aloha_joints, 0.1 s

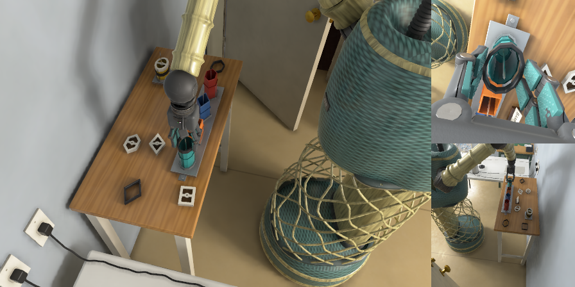R joints 131 7 46 110 -53 -49 -7, 629 84 966, 0 0 -100, 98 -21 0, 53. Torso joints 630. Base. Camera 539 725 1811, 0 -60 -80, -100 -1 1
[2.285, 0.124, 0.795, 1.912, -0.918, -0.849, -0.117, 0.48, 0.630, 0.000, 0.000, 0.000]

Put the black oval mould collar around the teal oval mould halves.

[2.279, 0.118, 0.787, 1.912, -0.925, -0.836, -0.114, 0.42, 0.630, 0.000, 0.000, 0.000]
